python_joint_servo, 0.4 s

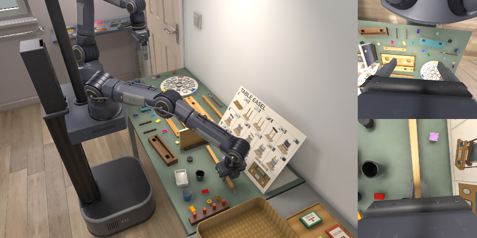R joints 50 73 -23 21 20 83 36, 435 -660 15, 2 25 -97, 100 -8 0, 15. L joints -54 23 -1 94 -12 79 57, 305 -53 369, 0 0 -100, 0 100 0, 110. Torso joints 572. Base. Camera -22 -1257 911, 31 73 -62, 91 -41 -4
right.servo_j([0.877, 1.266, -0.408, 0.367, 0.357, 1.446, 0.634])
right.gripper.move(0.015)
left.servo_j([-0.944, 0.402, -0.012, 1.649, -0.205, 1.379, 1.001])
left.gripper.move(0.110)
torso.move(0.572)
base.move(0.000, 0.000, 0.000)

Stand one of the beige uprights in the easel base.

right.servo_j([0.875, 1.188, -0.392, 0.439, 0.355, 1.471, 0.549])
right.gripper.move(0.000)
left.servo_j([-0.945, 0.401, -0.012, 1.650, -0.205, 1.379, 1.002])
